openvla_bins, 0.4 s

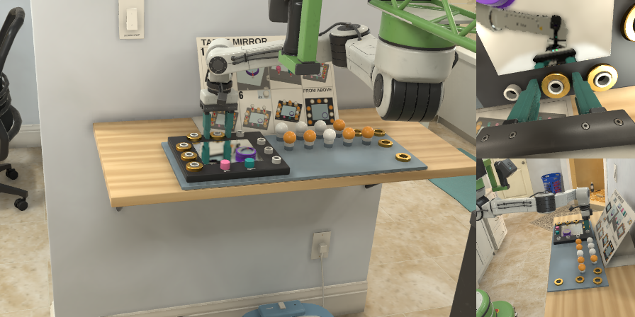R -57 -71 1804, -5 91 41, -96 7 -28, 51. Base. Camera 730, 5 -91 -41

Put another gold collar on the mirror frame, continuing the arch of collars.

134 111 120 128 128 128 137 128 128 128
